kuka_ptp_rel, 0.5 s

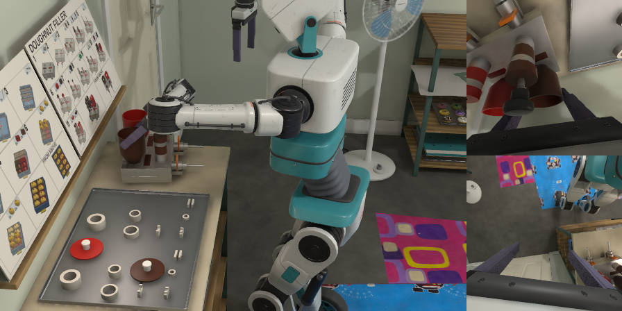R joints -13 130 25 109 -51 84 -150, 382 -336 297, 0 0 -100, 0 100 0, 128. L joints 96 32 -106 109 44 -77 97, 589 138 146, 70 11 -71, -15 99 0, 86. Torso joints 353. Base. Camera -351 1618 1128, 31 -79 -52, -93 -37 1

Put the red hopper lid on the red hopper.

R: PTP_REL {A1 0.06, A2 -0.04, A3 -0.02, A4 0.06, A5 -0.02, A6 0.00, A7 0.03}
L: PTP_REL {A1 0.55, A2 0.28, A3 0.41, A4 1.12, A5 0.55, A6 -0.89, A7 0.14}
L: GRIP(102.2)
